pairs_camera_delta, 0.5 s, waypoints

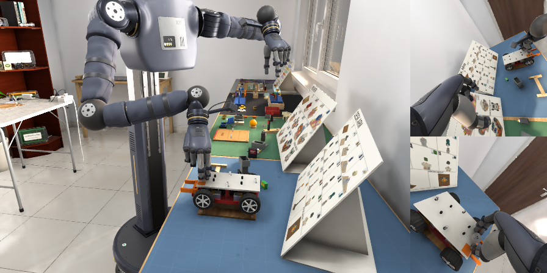R -4 102 799, 0 94 33, 4 33 -94, 27, tips 15 26 124, 24 67 125, 6 68 125, -10 43 56, -22 42 51. L 242 -232 1004, 1 94 33, -25 -32 92, 46, tips 15 -5 124, 15 -88 125, 6 -44 74, -10 -40 66, -22 -39 60. Base. Camera 1216, 0 -94 -33

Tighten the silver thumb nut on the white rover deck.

R: position x=-3 y=+0 z=-1 rotation rx=+0.5 ry=-56.1 rz=-19.7 grip=+10 thumb thumb_x=+0 thumb_y=-5 thumb_z=+1 index index_x=+0 index_y=+5 index_z=+0 middle middle_x=+0 middle_y=+5 middle_z=+1 ring ring_x=+0 ring_y=-2 ring_z=+7 little little_x=+0 little_y=-2 little_z=+7 | L: position x=-1 y=+0 z=-1 rotation rx=+0.0 ry=+0.0 rz=-0.1 grip=+1 thumb thumb_x=+0 thumb_y=+1 thumb_z=+0 middle middle_x=+0 middle_y=+0 middle_z=-1 ring ring_x=+0 ring_y=+0 ring_z=+0 little little_x=+0 little_y=-1 little_z=-1 | base forward=+0 left=+0 turn_left=+0.0
